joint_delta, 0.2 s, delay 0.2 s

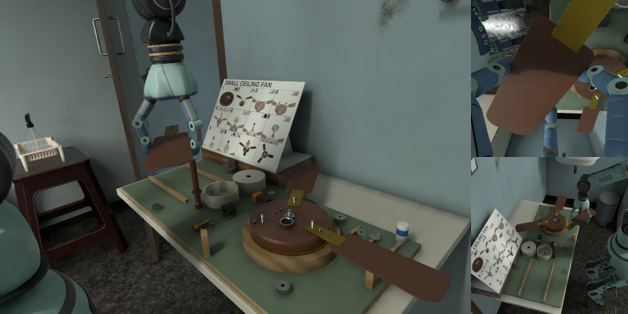R joints 18 -13 130 4 55 20, 266 -83 1035, -1 1 -100, 76 -65 -1, 80, tips 0 -59 146, 34 23 146, -37 24 146. Torso joints 239. Base. Camera -80 -509 1198, 72 60 -35, 62 -78 -8

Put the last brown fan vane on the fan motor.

R522628565512304599485t500507500i498496500m502496500
